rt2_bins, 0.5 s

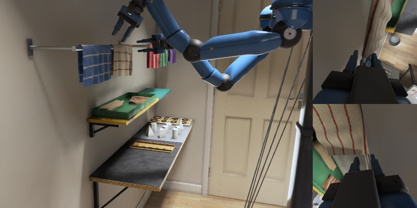R 734 54 1443, 99 -2 -13, 13 0 99, 35. L 764 259 1488, 54 0 -84, -84 1 -54, 41. Base. Camera 291 1438 1468, 24 -95 -22, -97 -25 2

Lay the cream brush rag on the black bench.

0 130 137 128 128 124 128 161 134 137 128 127 146 128 144 128 128 128
